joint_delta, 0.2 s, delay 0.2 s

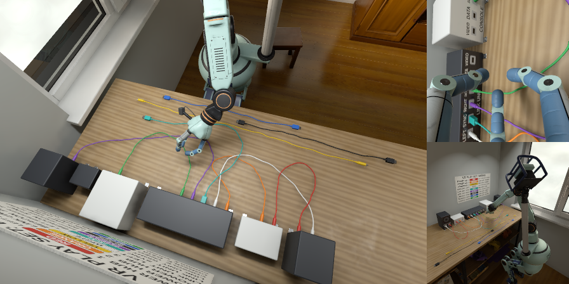R joints -20 11 116 95 -45 125, 538 21 882, 62 -48 -62, -47 41 -78, 29, tips 0 -22 146, 20 11 146, -19 11 146. Torso joints 97. Base. Camera 799 272 1649, -38 -18 -91, -31 95 -6

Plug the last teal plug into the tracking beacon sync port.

R560477517654394525501t500499500i500500500m500499500
